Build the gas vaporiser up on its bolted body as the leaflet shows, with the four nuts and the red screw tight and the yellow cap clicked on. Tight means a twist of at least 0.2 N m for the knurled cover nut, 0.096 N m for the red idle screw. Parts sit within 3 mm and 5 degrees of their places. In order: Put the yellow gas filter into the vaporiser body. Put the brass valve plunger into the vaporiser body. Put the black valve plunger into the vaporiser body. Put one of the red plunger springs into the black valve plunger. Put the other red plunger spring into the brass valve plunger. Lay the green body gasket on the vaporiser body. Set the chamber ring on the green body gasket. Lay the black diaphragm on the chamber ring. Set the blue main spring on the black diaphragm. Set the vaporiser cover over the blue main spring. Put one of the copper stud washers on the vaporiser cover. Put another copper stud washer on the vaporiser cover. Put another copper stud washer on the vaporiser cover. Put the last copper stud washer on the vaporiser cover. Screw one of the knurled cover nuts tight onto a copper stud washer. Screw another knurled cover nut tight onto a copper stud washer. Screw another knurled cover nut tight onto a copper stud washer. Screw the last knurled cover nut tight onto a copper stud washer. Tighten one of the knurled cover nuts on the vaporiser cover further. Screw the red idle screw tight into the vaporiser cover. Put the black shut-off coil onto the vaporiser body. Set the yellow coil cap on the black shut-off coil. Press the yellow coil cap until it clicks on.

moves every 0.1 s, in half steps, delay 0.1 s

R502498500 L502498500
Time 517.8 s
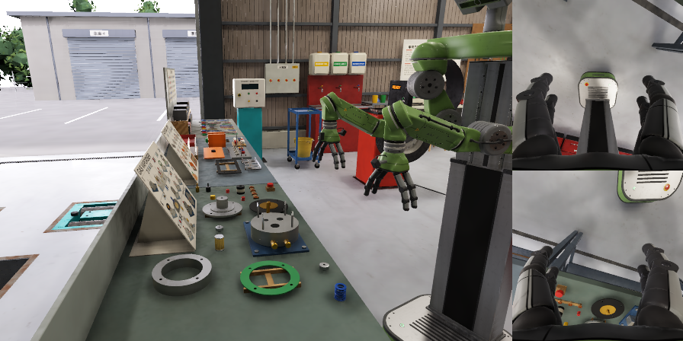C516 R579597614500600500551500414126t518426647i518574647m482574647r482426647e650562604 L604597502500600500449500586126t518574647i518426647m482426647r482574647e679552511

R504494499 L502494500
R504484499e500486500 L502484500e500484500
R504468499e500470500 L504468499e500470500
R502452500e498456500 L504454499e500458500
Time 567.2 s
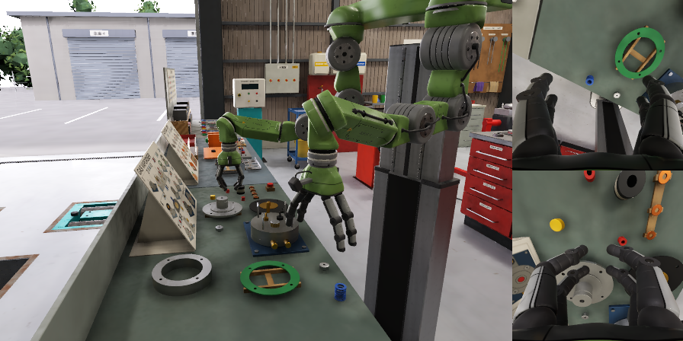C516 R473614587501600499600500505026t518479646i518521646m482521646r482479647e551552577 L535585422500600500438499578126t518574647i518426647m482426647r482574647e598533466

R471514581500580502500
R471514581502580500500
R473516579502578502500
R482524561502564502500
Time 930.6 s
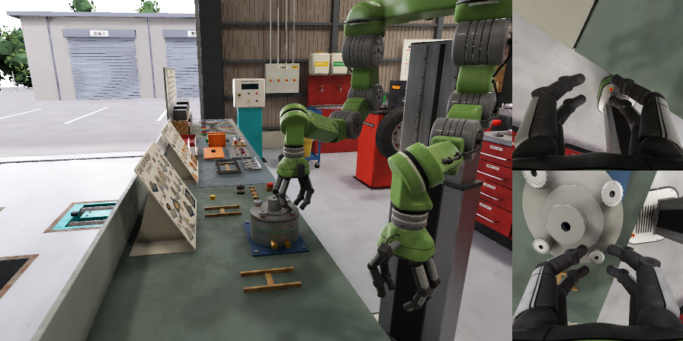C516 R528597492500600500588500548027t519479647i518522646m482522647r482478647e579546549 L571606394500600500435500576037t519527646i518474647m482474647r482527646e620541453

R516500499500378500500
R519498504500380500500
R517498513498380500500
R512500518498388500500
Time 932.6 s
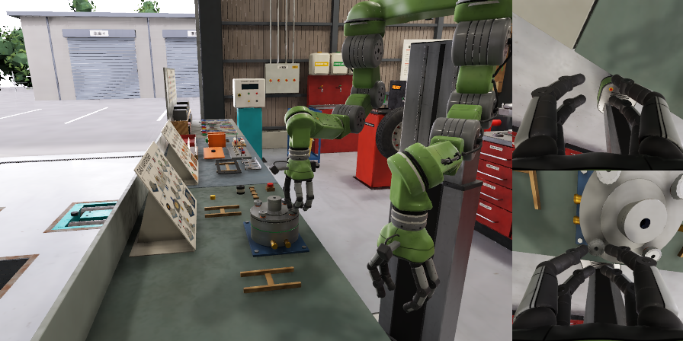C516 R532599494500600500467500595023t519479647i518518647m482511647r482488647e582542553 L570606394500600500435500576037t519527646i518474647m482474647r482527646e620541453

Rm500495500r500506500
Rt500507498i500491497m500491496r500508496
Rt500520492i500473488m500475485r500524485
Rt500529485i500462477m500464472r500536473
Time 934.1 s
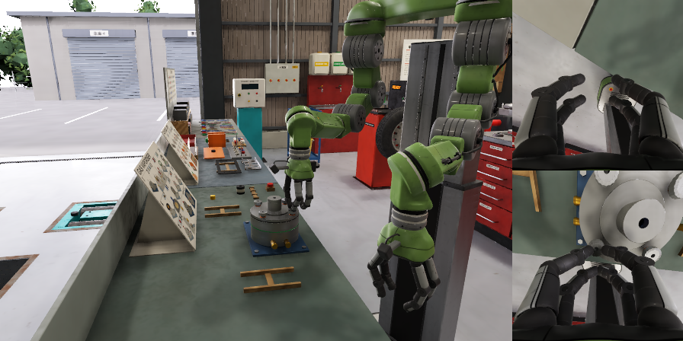C516 R532599493499600499470500595010t519487644i518513645m482504645r482495645e582541553 L571606394500600500435500576037t519527646i518474647m482474647r482527646e620541453

R502516491502570498500t500525485i500462475m500462469r500538470
R501516485502600498500i500461474m500461468r500539469
R499516484499612496500
R495516485499614496500
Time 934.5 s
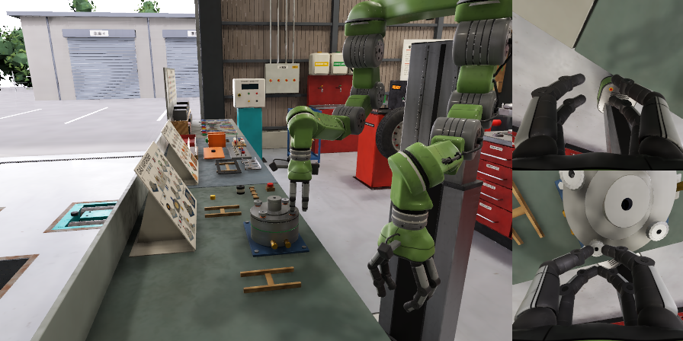C516 R532599491498600500520500598010t518487644i518513645m482504645r482495645e581543551 L571606394500600500435500576037t519527646i518474647m482474647r482527646e620541453

R491516487499616496500
R492516491500592498500
R495516497500548498500
hold
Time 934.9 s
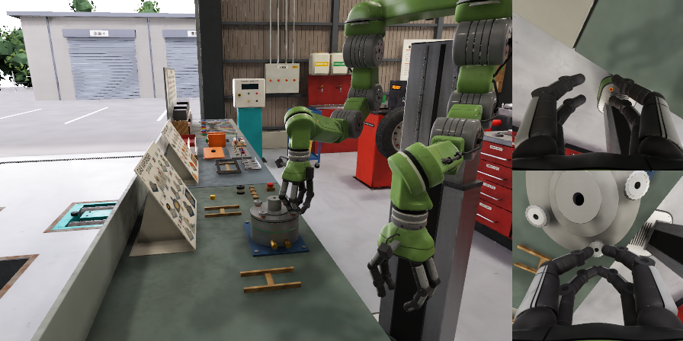C516 R531599489499600501578501563010t516487644i518514645m482504645r482495645e579546548 L571606394500600500435500576037t519527646i518474647m482474647r482527646e620541453

hold
Rt502525485i500461474m500462469r500538470
R500510502t502518491i500470483m500472480r500528481
R496482503t501503498i500490496m500496495r500504495
R489454508498508498500t501493502i500506501m500515501r500486501
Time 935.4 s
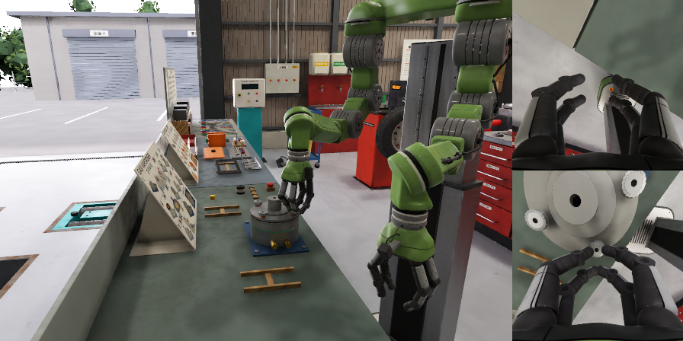C516 R531599489500600501579500562010t516487644i518513645m482504645r482495645e579546548 L571606394500600500435500576037t519527646i518474647m482474647r482527646e620541453

R471444518498536500500t501491502i500509502m500517502r500484502
R460462533500562500500t501491503
R449478539500576500500
R447482539500580500500i500502500
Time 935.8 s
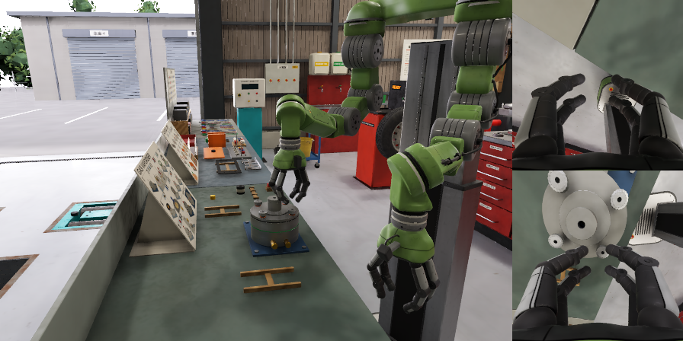C516 R523590493500600500596500529026t518479647i518521647m482521647r482479646e576543548 L571606394500600500435500576037t519527646i518474647m482474647r482527646e620541453

R444486538500580500500
R444486536500580500500
R444488536500578500500
R446488535500578502500
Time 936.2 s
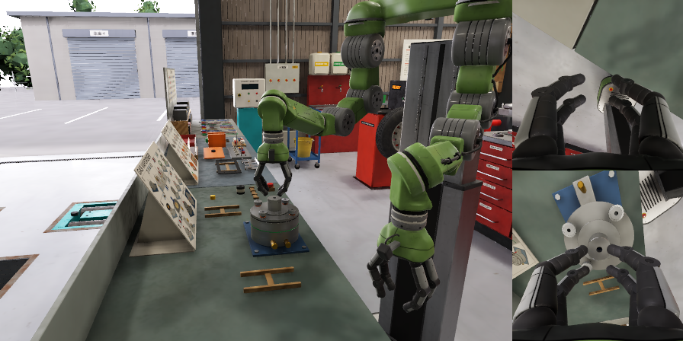C516 R512588500500600500598500479027t518479647i518522646m482521647r482479646e571543548 L570606394500600500435500576037t519527646i518474647m482474647r482527646e620541453

R448492537500578502500
R448498537500580502500
R457516531500580500500e471506500
R468534523500576500500
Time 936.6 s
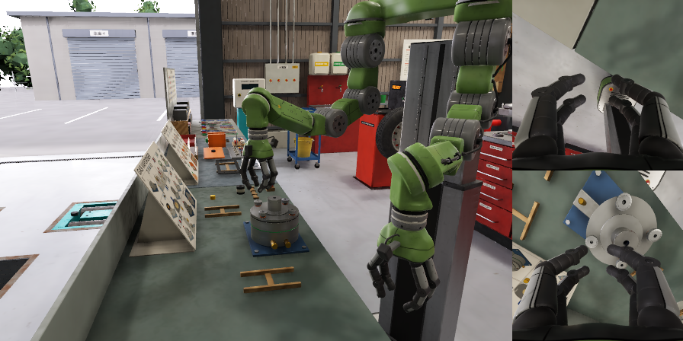C516 R501587507500600500571500430027t518479647i518522646m482521647r482479646e565544548 L571606394500600500435500576037t519527646i518474647m482474647r482527646e620541453

R484548513500560500500
R495546505500542502500
R502530502500522502500
hold
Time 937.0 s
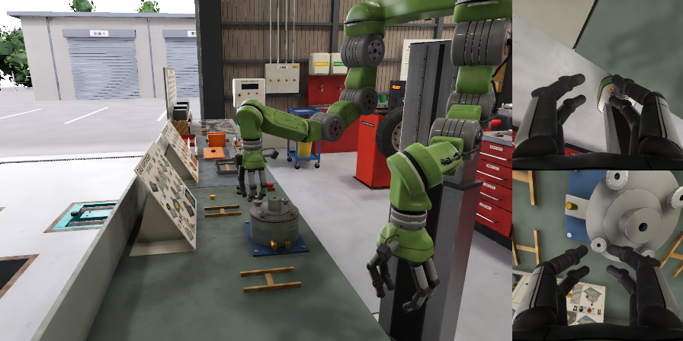C516 R498596509500600500539500408027t518479647i518522646m482521647r482479646e563548548 L570606394500600500435500576037t519527646i518474647m482474647r482527646e620541453

hold
R502498502500500500500
hold
R500500502500496500500
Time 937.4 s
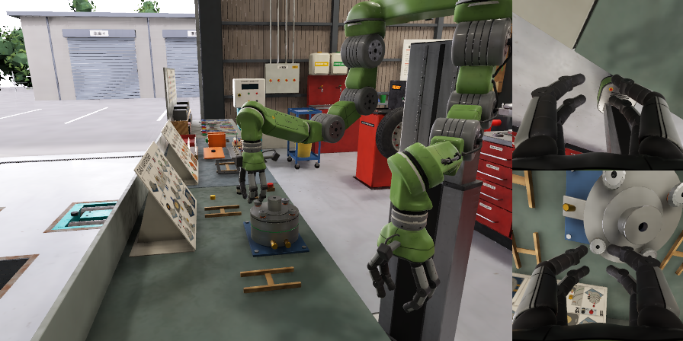C516 R498597509500600500538500407027t518479647i518522646m482521647r482479646e563549548 L571606394500600500435500576037t519527646i518474647m482474647r482527646e620541453

R504500497500468500500
R507502495500442500500
R507504495498452500500
R504508499
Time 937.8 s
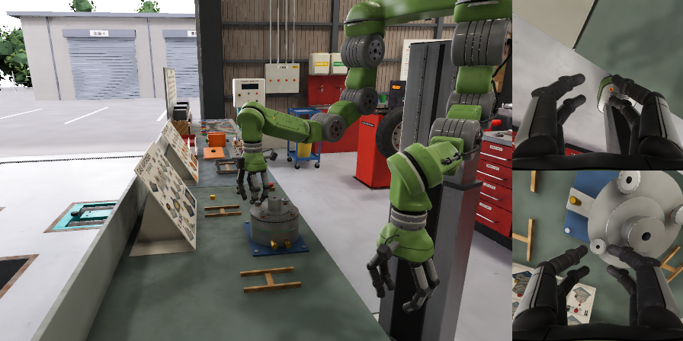C516 R499597508500600501560500420027t518479647i518522646m482521647r482479646e563548548 L570606394500600500435500576037t519527646i518474647m482474647r482527646e620541453

R503510504
R503510504
hold
R504502501i500502501
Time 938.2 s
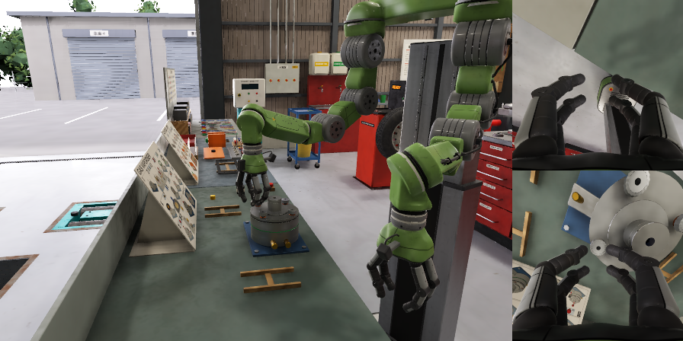C516 R498599508500600500563500422025t518479647i518520646m482521647r482479646e563549548 L570606394500600500435500576037t519527646i518474647m482474647r482527646e620541453

hold
Ri500503501
hold
Rt500503500i500499501m500497500r500503500
Rt500505500i500496500m500495500r500505500
Rt500505500i500495500m500494500
Rt500505500i500500499m500494500r500505500
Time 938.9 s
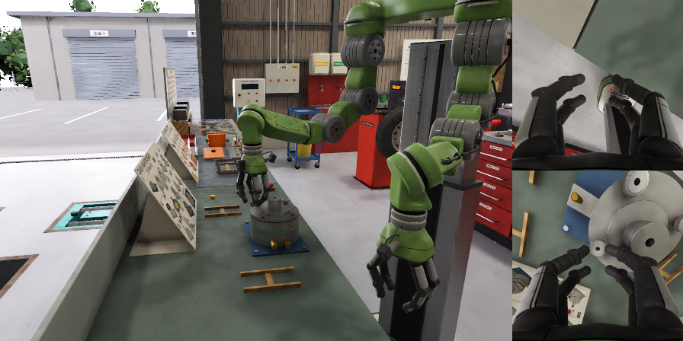C516 R499599508500600500563500422019t518482647i518518647m482518647r482482647e563549548 L570606394500600500435500576037t519527646i518474647m482474647r482527646e620541453

Rt501500500i500501500m500494500r500505500
Rm500494500r500505500
Rm500494500r500505500
Rm500494500r500505500
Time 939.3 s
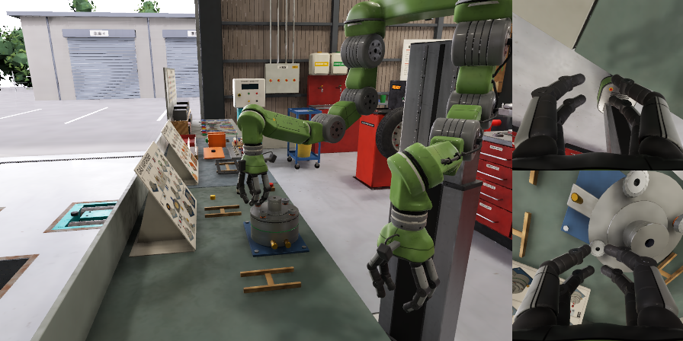C516 R499599508500600500563500422018t519483647i518517646m482511647r482487647e564549548 L570606394500600500435500576037t519527646i518474647m482474647r482527646e620541453

Rm500494500r500505500
Rr500505500
Rt499501500m500498499r500503500
Rt499507497i500491497m500491495r500508496
Rt500508497i500490497m500490495r500509495
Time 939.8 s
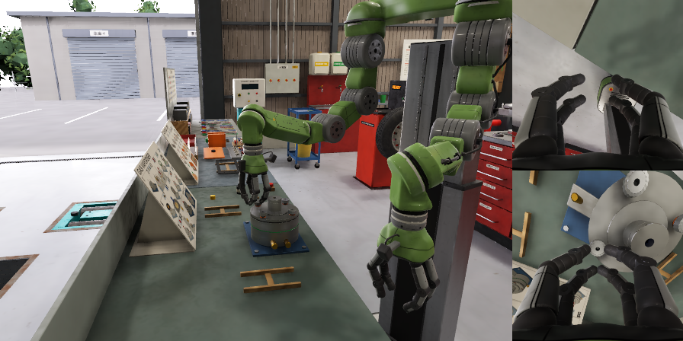C516 R499599508500600500563500422018t519483647i518517646m482506647r482492647e564549548 L570606394500600500435500576037t519527646i518474647m482474647r482527646e620541453

Ri500491497m500490496
Rt500504499i500491497m500490496r500509496
Rt500505499i500490497m500488495r500511495
Rt500506498i500488496m500487494r500513494
R501502504t500507497i500487495m500486493r500514493
R501506504500502500500t500508497i500486494m500485492r500515493
R501508504500504500500t500509496i500484493m500484491r500517492
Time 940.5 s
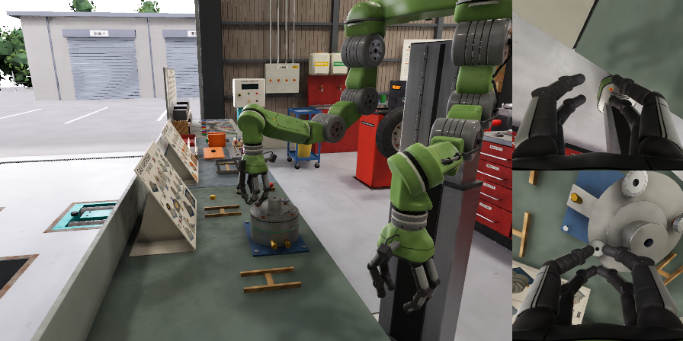C516 R499599508500600500563500422010t518488645i518514646m482504646r482493646e564549548 L571606394500600500435500576037t519527646i518474647m482474647r482527646e620541453

R501512504500506500500i500483493m500482491r500518491
R499514504500514500500t500510495i500482492m500481490r500519490
R498516509500540500500t500511495i500481491m500480489r500520489
R496516511500560500500t501512495i500480491m500479488r500521489
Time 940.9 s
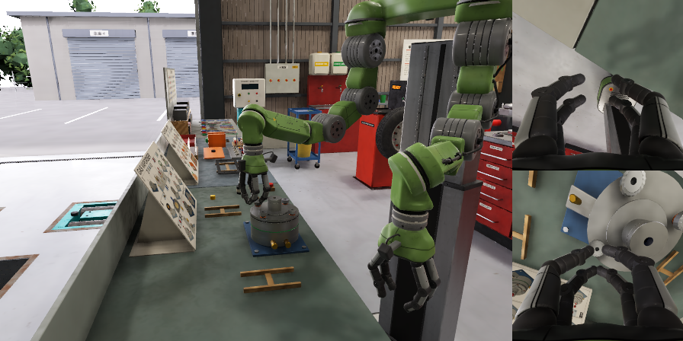C516 R499599508500600500556500417010t517488645i518514646m482503646r482493646e563549548 L571606394500600500435500576037t519527646i518474647m482474647r482527646e620541453

R496514511500548500500t502513494i500479490m500478487r500523487
Rt502515494i500478490m500477487r500524487
Rt502515493i500477489m500476485r500525486
Rt501516492i500476488m500475484r500526485
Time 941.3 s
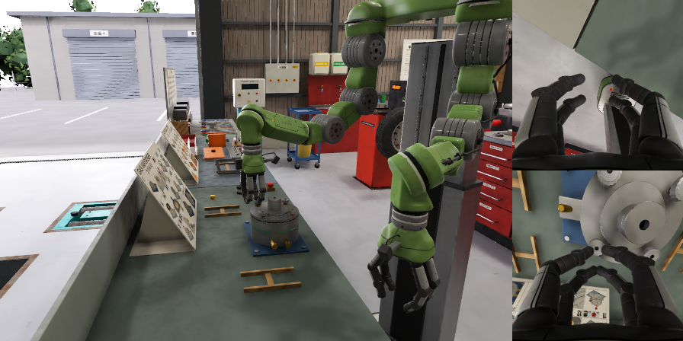C516 R498599509500600500533500406010t517488645i518513645m482503646r482493646e563550548 L571606394500600500435500576037t519527646i518474647m482474647r482527646e620541453

R502516508500508500500t501517492i500475487m500474483r500527484
R502516512500534500500i500474487m500473483r500528483
R501516516500560500500t502519491i500473486m500472482r500529482
R502516518500576500500t502519490i500472485m500471480r500530481
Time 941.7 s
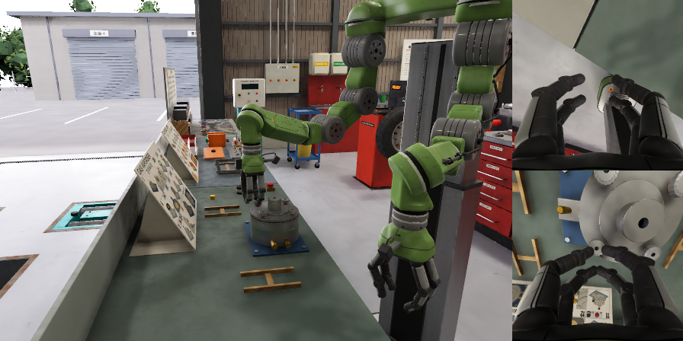C516 R498599509500600500525500403010t516488645i518513645m482503646r482493646e562550548 L571606394500600500435500576037t519527646i518474647m482474647r482527646e620541453

R502516518502576500500t503520490i500470484m500470480r500531480
R505516513502552500500t503521489i500469483m500469479r500532479
Rt503522489i500468482m500468478r500533478
Rt503522488i500467481m500467476r500534477
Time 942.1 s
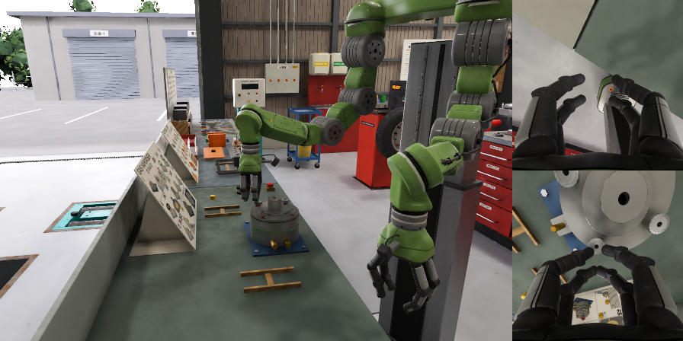C516 R497599511500600500480500402010t516488645i518514645m482503646r482493646e562552549 L570606394500600500435500576037t519527646i518474647m482474647r482527646e620541453

Rt503523487i500466480m500466475r500535476
R509516506500508500500t503524487i500465479m500465474r500535475
R512516510500536500500i500464478m500464473r500536474
R513516512502560498500t503525486i500463477m500464472r500537473
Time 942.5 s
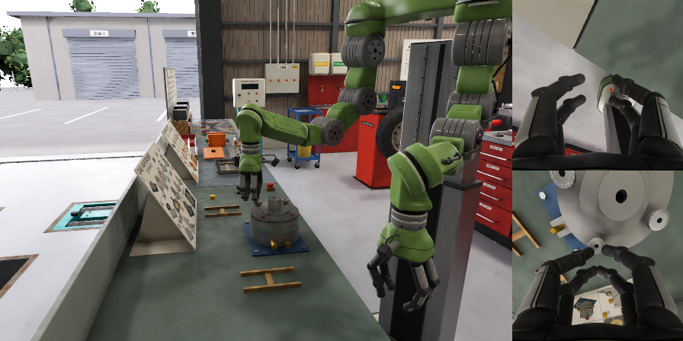C516 R497599511499600499475499403009t515488645i518514645m482503645r482494646e563552549 L570606394500600500435500576037t519527646i518474647m482474647r482527646e620541453

R512516510502550498500t504526485i500463476m500463471r500538472
Ri500462475m500462470r500539471
Rt504527484i500461474m500461469r500540470
R516514499i500460473m500461468r500540469
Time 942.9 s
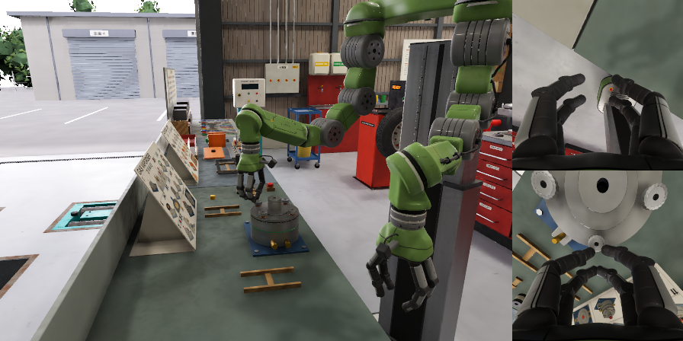C516 R497599513499600500451500413008t516489644i518513645m482503645r482494646e563553550 L570606394500600500435500576037t519527646i518474647m482474647r482527646e620541453

R516512499
R516506497t503519490i500469483m500472480r500530480
R516498497500502498500t502503498i500490496m500497495r500506495
R516492497t502491502i500506501m500516501r500487501
R515486495500494498500t502488502i500509501m500517501r500485501
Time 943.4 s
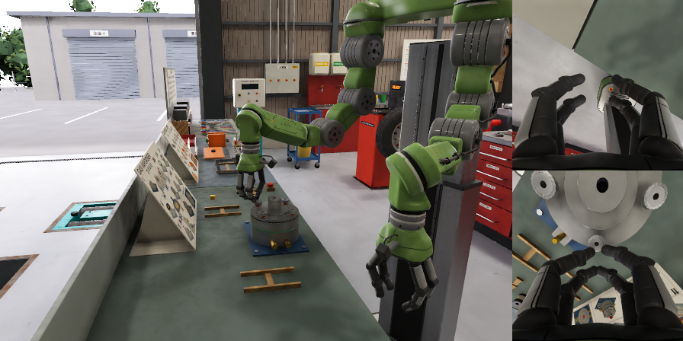C516 R497599513499600500451500413008t516489644i518513645m482504645r482494645e564553550 L570606394501600500435500576037t519527646i518474647m482474647r482527646e620541453

R509486492500456500500t502489502i500510501m500515502
R502494487500416500500t501496501i500505501
R497500484500392500500
R497500484500388500500i500499500
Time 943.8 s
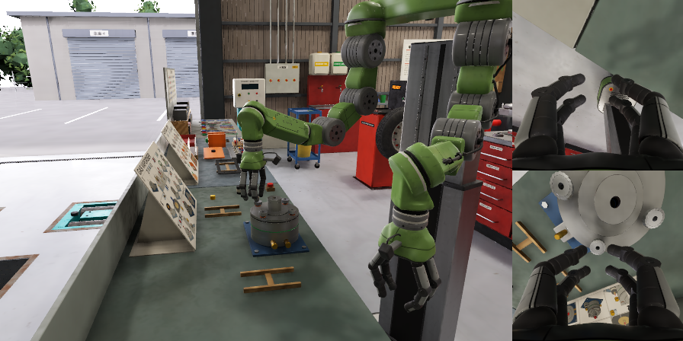C516 R499597511500600500478500402029t518478646i518522646m482521646r482480646e564552549 L571606394500600500435500576037t519527646i518474647m482474647r482527646e620541453

R501500485500388500500i500499500
R508500488500396500500
R509502492500432500500
R505506497500472500500
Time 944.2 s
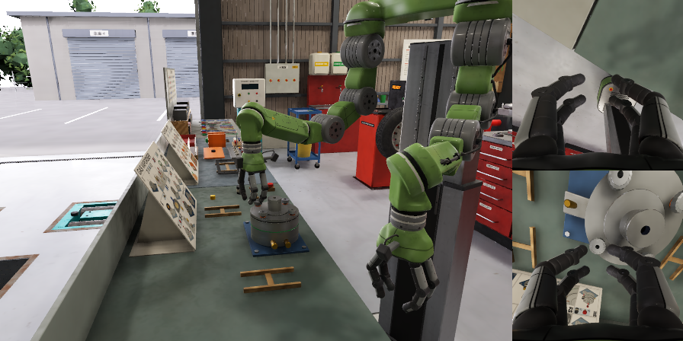C516 R498597508500600500553500415028t518478647i518522646m482522646r482479646e563549548 L570606394501600500435500576037t519527646i518474647m482474647r482527646e620541453

R502508502
R503510504
Ri500503501
hold
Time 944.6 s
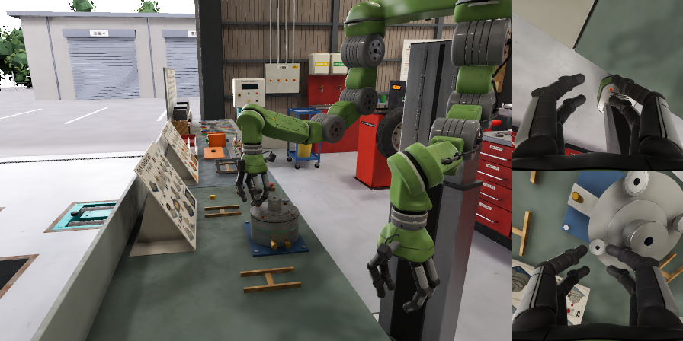C516 R498598507500600500563500423025t518478647i518519646m482522646r482479646e563549548 L570606394500600500435500576037t519527646i518474647m482474647r482527646e620541453

Ri500504501
hold
Rt500503500i500499501m500498501r500502501
Rt500505500i500496500m500496500r500504500
Rt500505500i500495500m500495500r500505500
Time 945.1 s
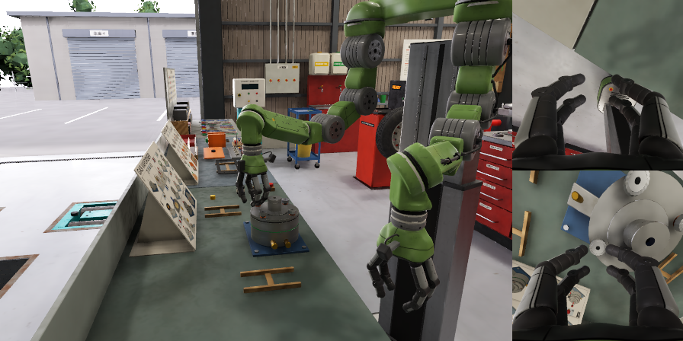C516 R499599507500600500563500423021t518481647i518518647m482520647r482480647e563549548 L570606394500600500435500576037t519527646i518474647m482474647r482527646e620541453

Rt500505500i500499500m500495500r500506500
Rt500501500m500495500r500505500
Rm500495500r500505500
Rm500495500r500506500
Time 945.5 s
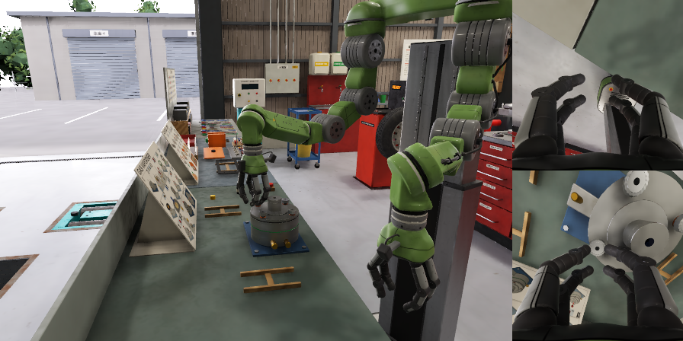C516 R499599507500600500563500422019t518483647i518518647m482515647r482486647e563549548 L570606394500600500435500576037t519527646i518474647m482474647r482527646e620541453

Rm500495500r500505500
Rm500495500r500506500
Rm500495500r500506500
Rm500495500
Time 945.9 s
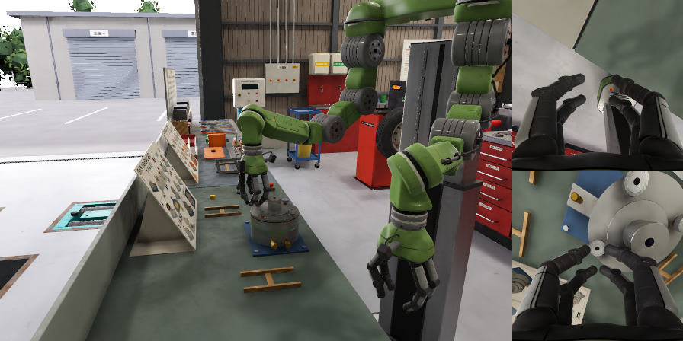C516 R499599507500600500563500422019t518482647i518518647m482509647r482492647e563549548 L570606394500600500435500576037t519527646i518474647m482474647r482527646e620541453

Rt500507497i500490497m500492496r500508496
Rr500508495
R502500502t500508498i500490497m500492496r500508496
hold
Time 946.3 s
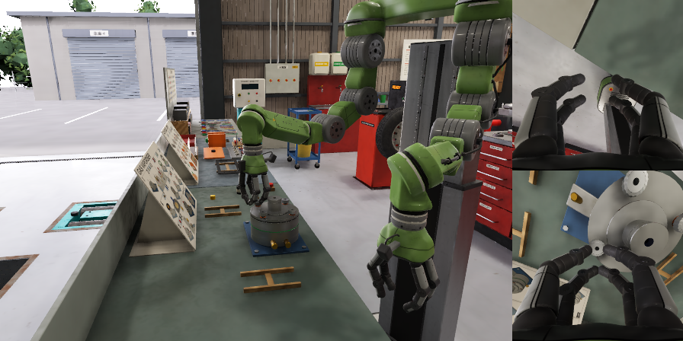C516 R499599507500600500563500422012t518487645i518515646m482507646r482495646e563549548 L571606394500600500435500576037t519527646i518474647m482474647r482527646e620541453

Rt500504499i500492497m500491496r500509496
Rt500505498i500491496m500490495r500510495
Rt500506498i500490496m500489495r500512495
R501506504500502500500t500507497i500488495m500487494r500513494
R501510504500504500500i500487495m500486494r500514493
R501514504500508500500t500508497i500486494m500485493r500515492
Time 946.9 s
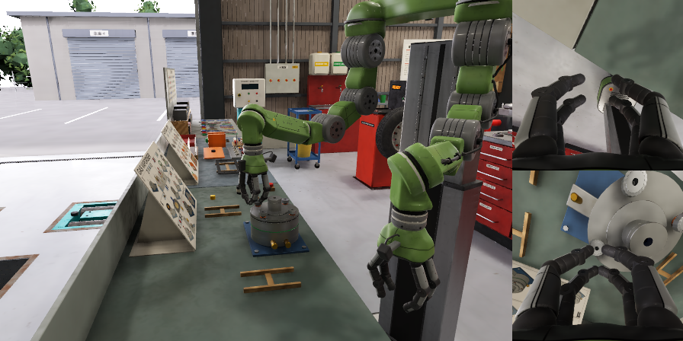C516 R499599507500600500562500422010t518488645i518514646m482507646r482495646e563549548 L571606394500600500435500576037t519527646i518474647m482474647r482527646e620541453

R499516504500514500500t500509496i500484493m500484492r500516491
R498516509498536500500t500510496i500483493m500483491r500517491e503504504
R496516511498562500500t501511495i500482492m500481490r500518490
R497516515500576500500t501512495i500481491r500520489
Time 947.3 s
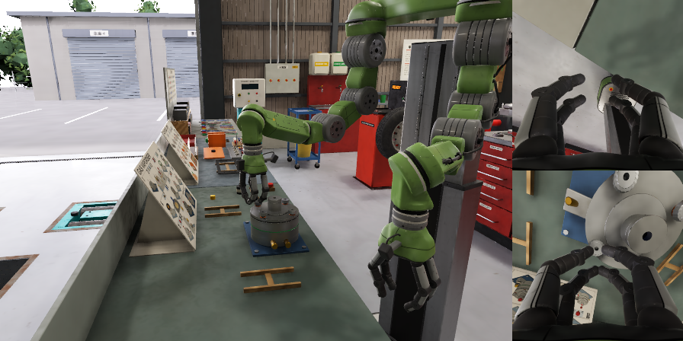C516 R498599508500600500548500412010t517487645i518513645m482506646r482496646e563549548 L571606394500600500435500576037t519527646i518474647m482474647r482527646e620541453

R499518516500576500500t502514494i500480491m500479489r500521488
R503516514500550500500i500479490m500478488r500522487
R506516509500522500500t502515494i500478490m500477487r500523487
Rt502516493i500477489m500476486r500524486
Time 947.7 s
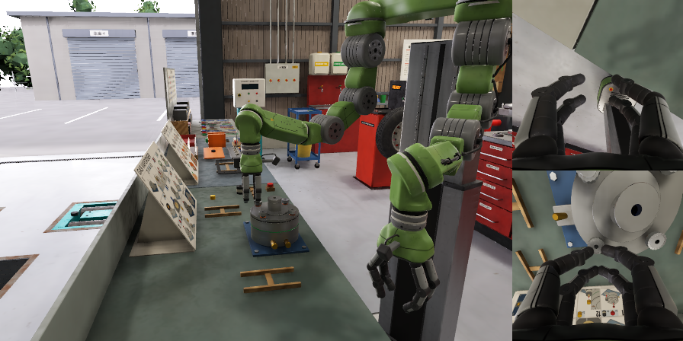C516 R497599509500600500509500400010t516487645i518513645m482506646r482496646e562550548 L570606394500600500435500576037t519527646i518474647m482474647r482527646e620541453

Ri500475488m500475486r500525485
R507518507500508500500t502517492i500474487m500474484r500526484
R508518511500536500500t502518491i500473486m500473483r500527483
R507518515500560500500t503519491i500472486m500472483r500528482
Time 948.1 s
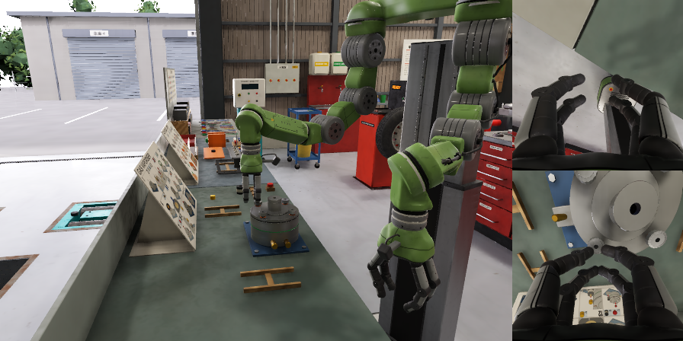C516 R497599510500600500505500400009t516487645i518513645m482506645r482496646e562550548 L571606394500600500435500576037t519527646i518474647m482474647r482527646e620541453

R509518513500550498500t503520491i500471485m500471482r500529481
Rt503520490i500470484m500470481r500530480
Rt503521490i500469483m500469480r500531479
Rt503522489i500468482m500468479r500532478
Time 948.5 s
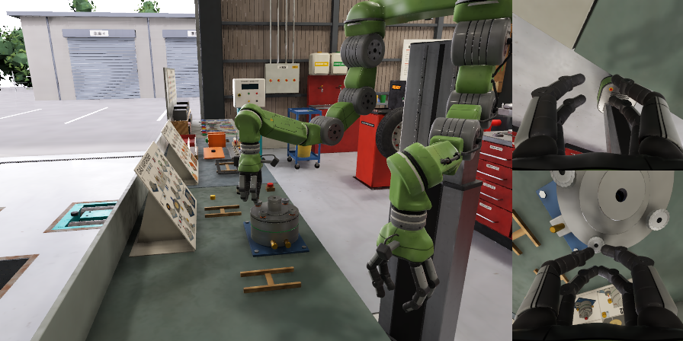C516 R497599511500600500478500402009t515488645i518513645m482505645r482496646e563551549 L570606394500600500435500576037t519527646i518474647m482474647r482527646e620541453

hold
Rt503516492i500475487m500477486r500523485
R513514502t502504498i500491496m500496496r500503496
R513498502t502495502i500504501m500511501r500488501
R513482502t502493502i500506502m500512502r500487502
R509476502t502493502i500506502r500489502
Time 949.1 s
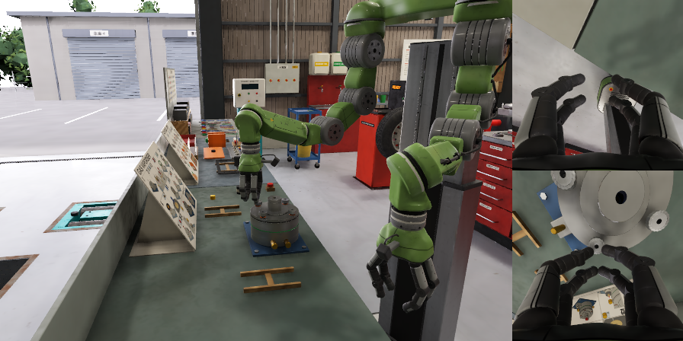C516 R498598511501600500478500402012t516486645i518514645m482510645r482490645e563551549 L570606394500600500435500576037t519527646i518474647m482474647r482527646e620541453

R502480502t502497501i500503501m500505501
hold
Rt501501500
hold
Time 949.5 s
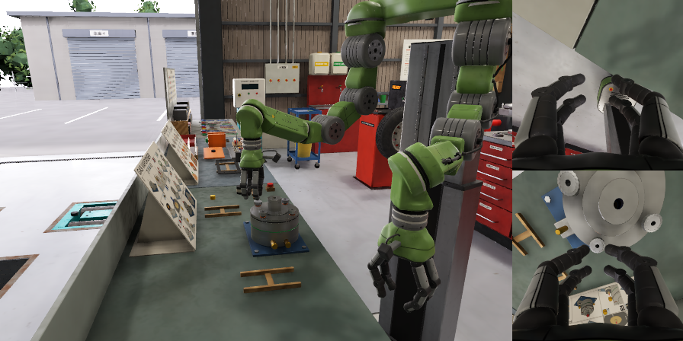C516 R498595511500600500478500403021t519481647i518518647m482518647r482482647e563550549 L571606394500600500435500576037t519527646i518474647m482474647r482527646e620541453

hold
R508486529500474500500t500498500i500502500m500503500r500498500
R516478558500446500500t500492500i500507500m500508500r500492500
R520488582500426500500t500492500i500508500m500508500r500492500
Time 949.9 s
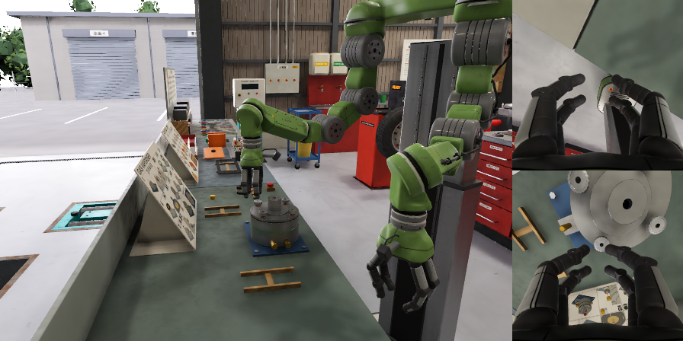C516 R498594515500600500489500401023t519481647i518519647m482519647r482481647e564550550 L570606394500600500435500576037t519527646i518474647m482474647r482527646e620541453

R521508594500422500500
R520518600500420500500
R518522602500418500500
R512522600502418500500
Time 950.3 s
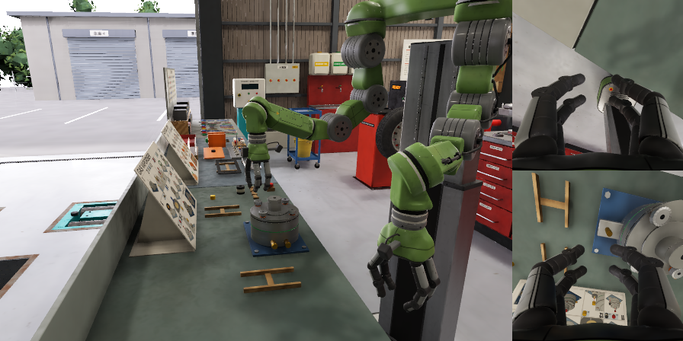C516 R502595533500600499543499410037t519474647i518527647m482526647r482474647e572550559 L571606394500600500435500576037t519527646i518474647m482474647r482527646e620541453

R507522598502420500500
R502520602502420500500
R500520602502420500500
R500520602502420502500
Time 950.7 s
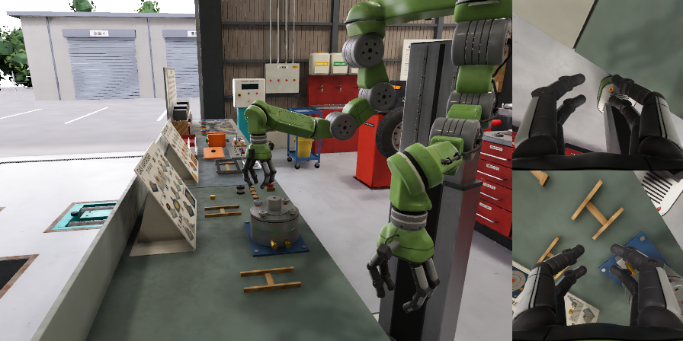C516 R503600554500600499585499448037t519474647i518527647m482526647r482474647e578550565 L570606394500600500435500576037t519527646i518474647m482474647r482527646e620541453

R504520601500418502500e509486516
R508518600500418500500
R512516600502420502500
R518518598502420502500
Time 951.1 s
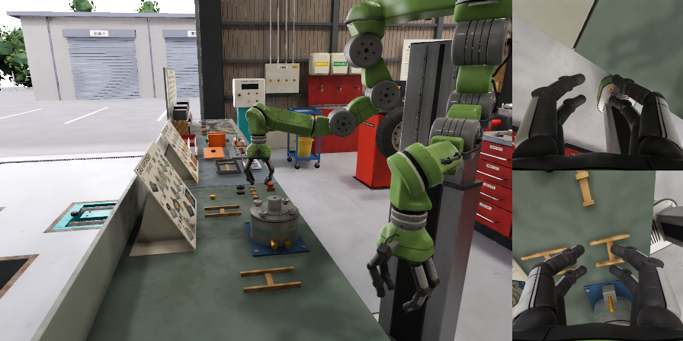C516 R504604575501600499600499503037t519474647i518527647m482526647r482474647e580547569 L570606394500600500435500576037t519527646i518474647m482474647r482527646e620541453

R526520599502418502500
R533518595502418500500
R543516591502420502500
R550518588502420500500
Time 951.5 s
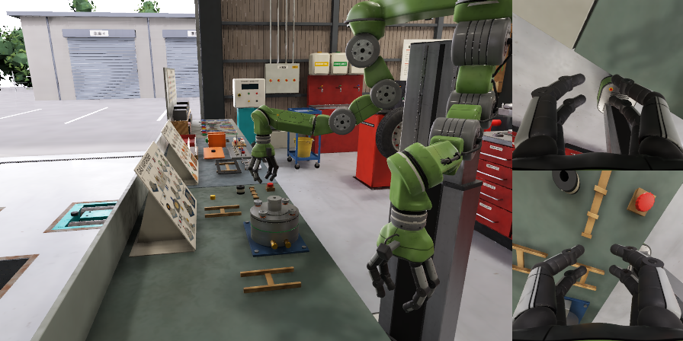C516 R509608595500600499582500557037t519474647i518527647m482526647r482474647e582546572 L570606394500600500435500576037t519527646i518474647m482474647r482527646e620541453

R552518588502420500500
R546520589502420500500
R538522586500422500500
R523528565500438500500
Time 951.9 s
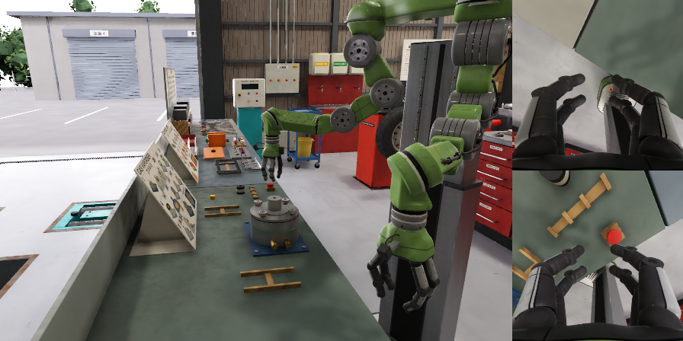C516 R519612613500600500538500592037t519474647i518527647m482526647r482474647e585545574 L571606394500600500435500576037t519527646i518474647m482474647r482527646e620541453

R512532540502456500500
R505524517502476500500
hold
hold
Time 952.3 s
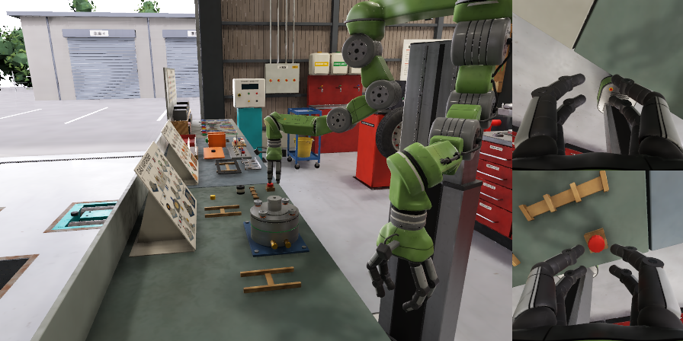C516 R521617620500600499512501599037t519474647i518527647m482526647r482474647e583545576 L570606394500600500435500576037t519527646i518474647m482474647r482527646e620541453

hold
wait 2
R502500500
hold
hold
